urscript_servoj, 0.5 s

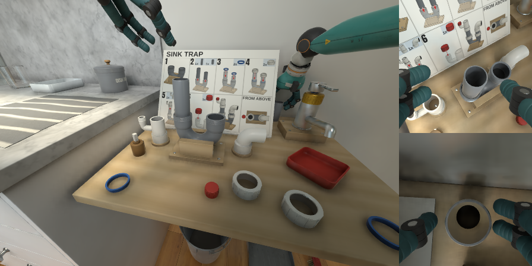R joints 65 63 -55 57 -110 61 -58, 637 -509 68, 39 -16 -91, -38 -92 0, 54, tips 0 -36 145, 12 35 146, -12 35 146. L joints 79 38 -42 95 -103 71 -87, 540 -47 280, 30 -63 -72, -89 -45 1, 68, tips 0 43 145, 12 -42 147, -12 -42 147. Torso joints 478. Base. Head -18 30. Camera 194 -28 257, 83 -27 -49, -31 -95 0
servoj([1.1260, 1.0993, -0.9573, 0.9895, -1.9279, 1.0602, -1.0081]) # right
rq_move(146) # right
set_thumb([0.000, -0.036, 0.145]) # right
set_index([0.012, 0.035, 0.146]) # right
set_middle([-0.012, 0.035, 0.146]) # right
servoj([1.3807, 0.6558, -0.7327, 1.6614, -1.7999, 1.2362, -1.5102]) # left
rq_move(118) # left
set_thumb([0.000, 0.043, 0.145]) # left
set_index([0.012, -0.042, 0.147]) # left
set_middle([-0.012, -0.042, 0.147]) # left
set_torso([0.478])
set_base([0.000, 0.000, 0.0000])
set_head([-0.3102, 0.5176])

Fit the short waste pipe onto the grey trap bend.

servoj([1.1255, 1.0985, -0.9576, 0.9883, -1.9278, 1.0601, -1.0087]) # right
rq_move(215) # right
set_thumb([0.000, -0.021, 0.146]) # right
set_index([0.012, 0.021, 0.146]) # right
set_middle([-0.012, 0.021, 0.146]) # right
servoj([1.3797, 0.6563, -0.7330, 1.6614, -1.7996, 1.2348, -1.5113]) # left
rq_move(117) # left
set_middle([-0.012, -0.043, 0.147]) # left
set_base([0.000, 0.000, -0.0001])
